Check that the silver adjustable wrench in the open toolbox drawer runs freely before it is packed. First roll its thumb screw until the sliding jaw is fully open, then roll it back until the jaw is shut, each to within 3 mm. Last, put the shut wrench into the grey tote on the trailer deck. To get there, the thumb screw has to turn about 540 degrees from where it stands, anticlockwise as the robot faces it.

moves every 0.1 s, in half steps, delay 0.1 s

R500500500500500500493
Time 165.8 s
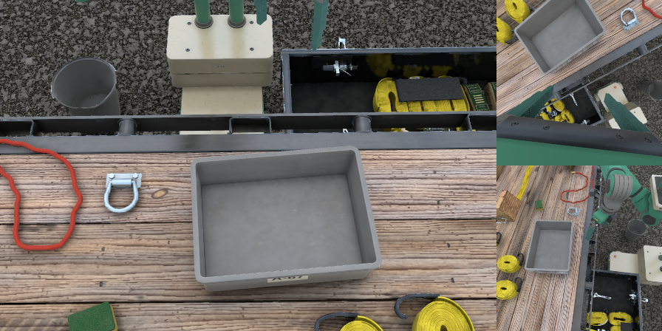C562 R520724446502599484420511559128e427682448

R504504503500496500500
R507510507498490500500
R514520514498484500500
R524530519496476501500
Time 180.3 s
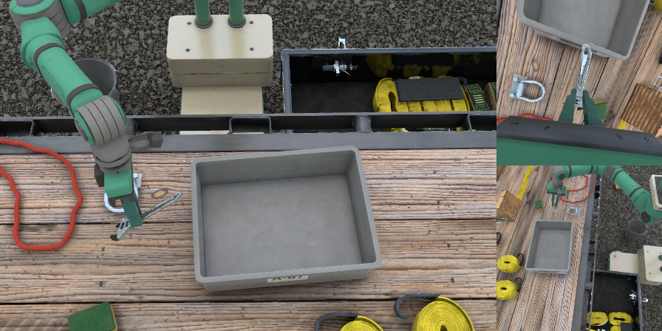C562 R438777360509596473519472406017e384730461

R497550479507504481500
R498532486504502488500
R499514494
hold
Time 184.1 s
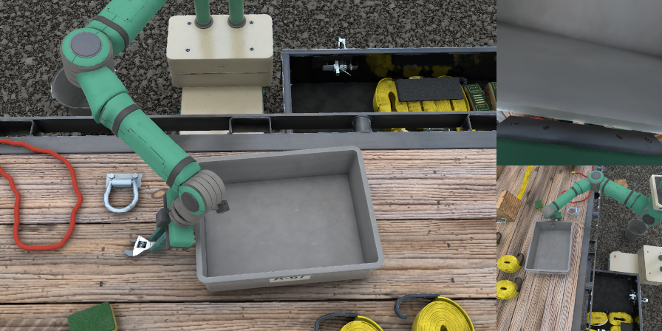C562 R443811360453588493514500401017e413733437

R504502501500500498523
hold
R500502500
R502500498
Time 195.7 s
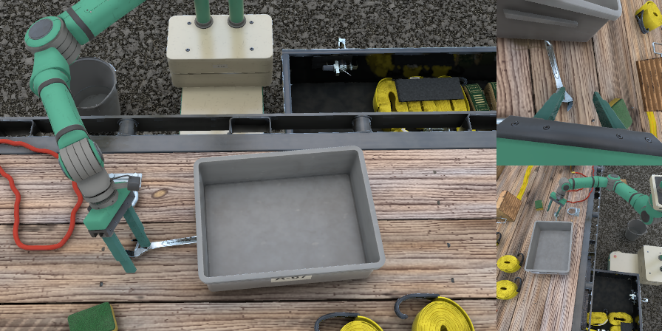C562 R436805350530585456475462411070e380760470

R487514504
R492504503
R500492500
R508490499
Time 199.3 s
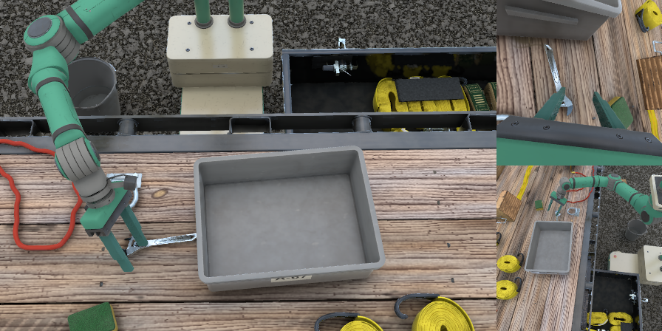C562 R434805350530585456474463411070e379759471

R502496500
R498498500
R498500500
R496500499
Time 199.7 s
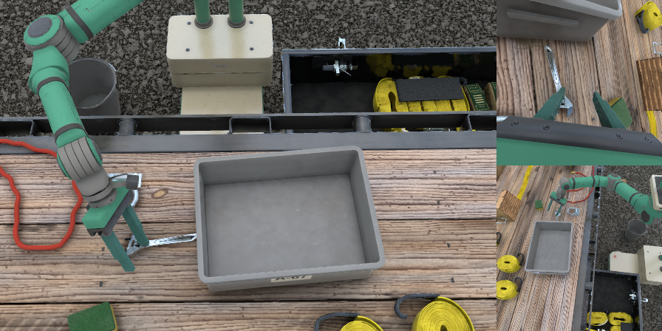C562 R435804350530585456475462411070e379759471

hold
R497498508
R491496521
R486494530e486508526
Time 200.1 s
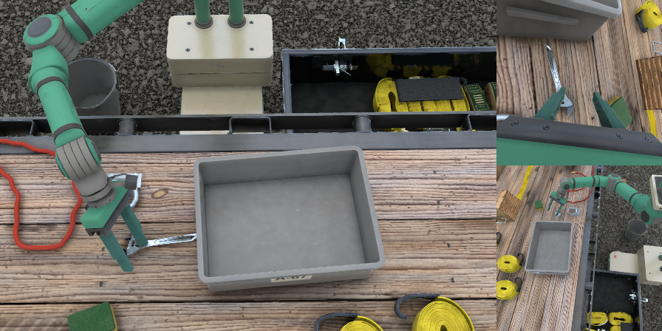C562 R434804351530585456475462411070e378759472

R487492533
R490494525
R499498510
hold
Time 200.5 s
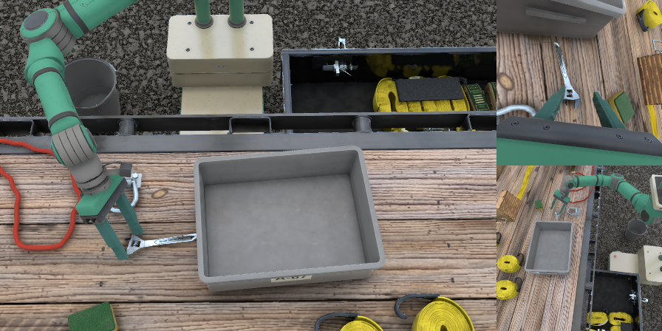C562 R431803357529585455475462411070e375760478

R502500498
hold
hold
hold
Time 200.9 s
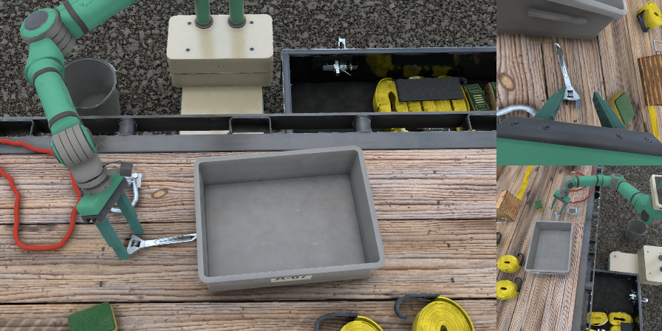C562 R432803357530585456475462411070e375760477

R496500499
hold
hold
hold
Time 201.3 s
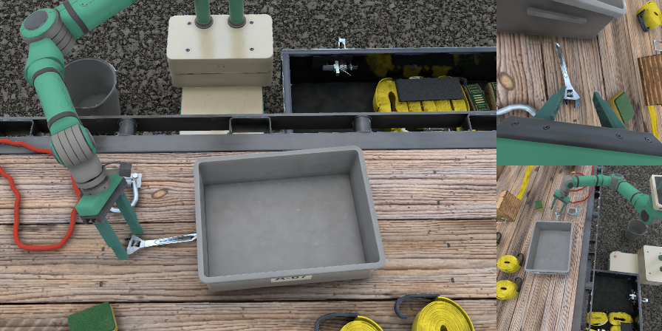C562 R431803357530585456475462411070e375760477

R497504475
R498510453
R500514468
R499514492
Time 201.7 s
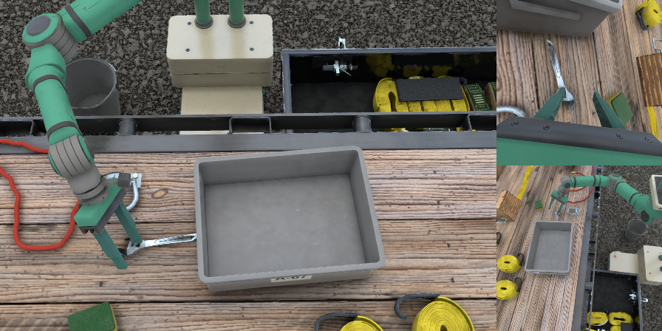C562 R431805351530585456475462411070e378760473

R492512503
R485512504
R488504502
R500490500
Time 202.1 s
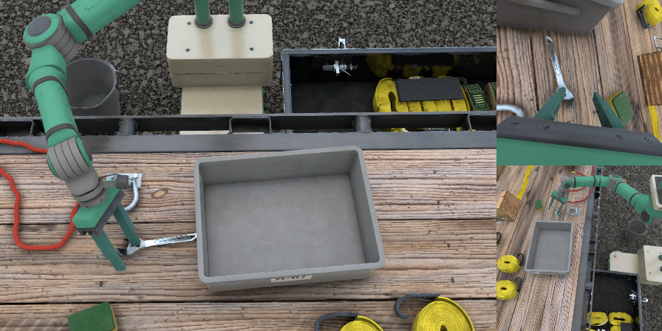C562 R430806351530585456475463411070e378761473

R506490497
R510496497
R508506499
R500512502
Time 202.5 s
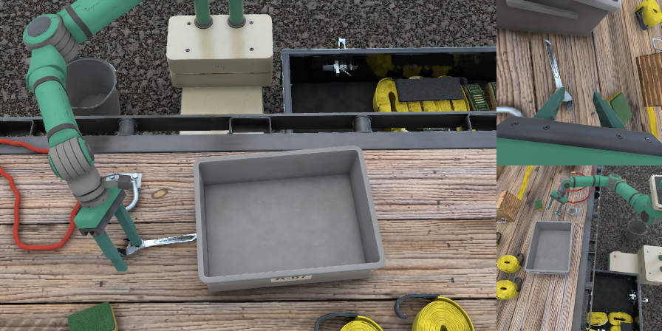C562 R431805350530585456475462411070e378760472

R492512503
R492510503
R498500500
R502490498
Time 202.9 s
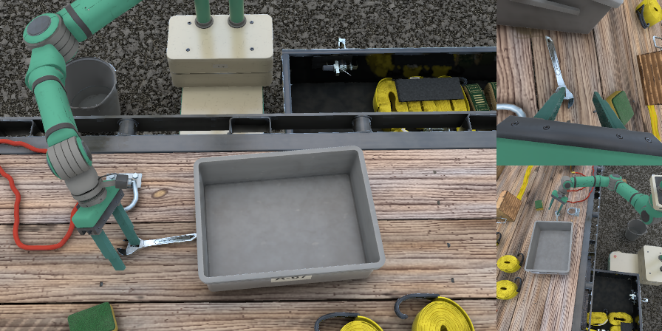C562 R429806351530584456475462411070e378761474

R508488497
R510496497
R506508499
R498514500
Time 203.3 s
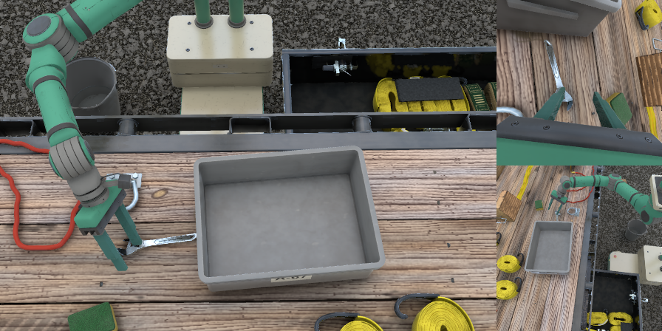C562 R431805351530585456475462411070e378760472

R490512503
R485514504
R492502503
R500490498
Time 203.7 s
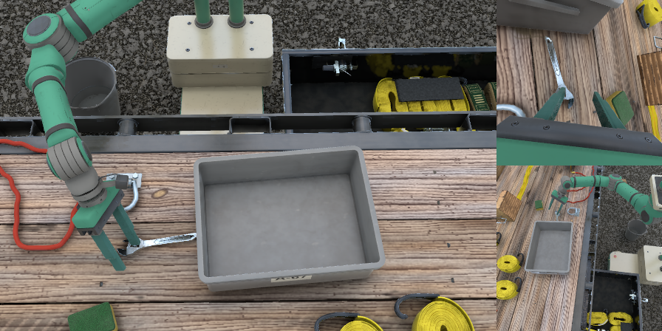C562 R429806351530585456475462411070e378761473

R506490497
R510496497
R508506499
R502512502
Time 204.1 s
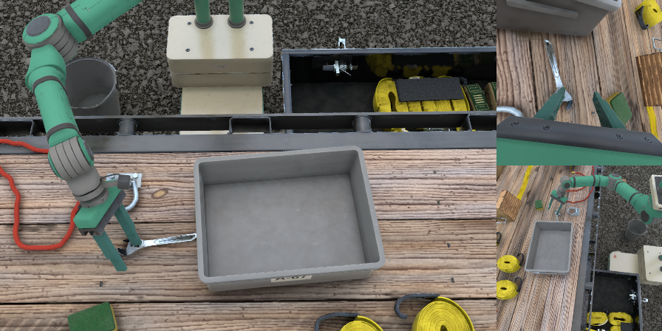C562 R431805351530585456475462411070e378760473

R492512503
R485514504
R488504502
R498490498
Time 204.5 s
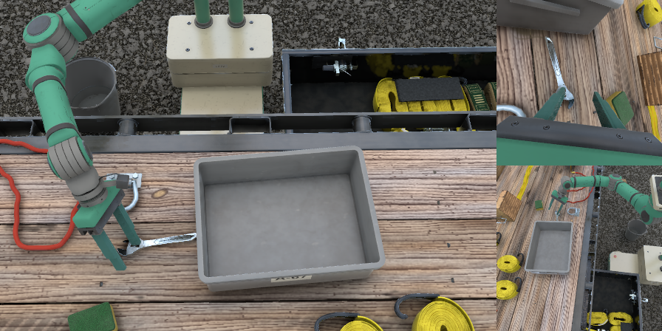C562 R430806351530585456475462411070e378760473

R506490497
R510496497
R508506499
R500512502
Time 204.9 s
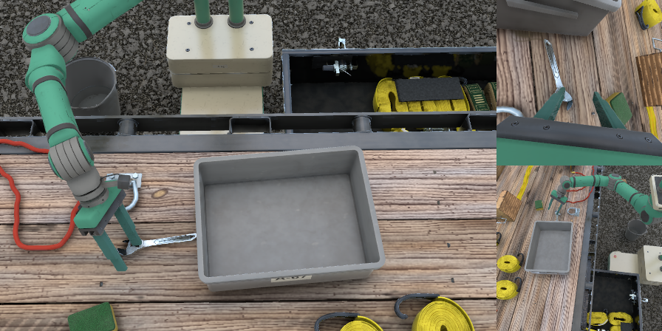C562 R431805350530585456475462411070e378759472

R496512501
R492510503
R496500501
R502490498
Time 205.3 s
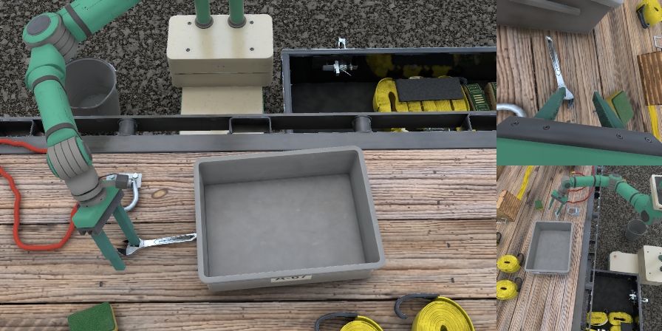C562 R429806351530585456475462411070e378760474

R508490497
R508496497
R504506499
R500512500
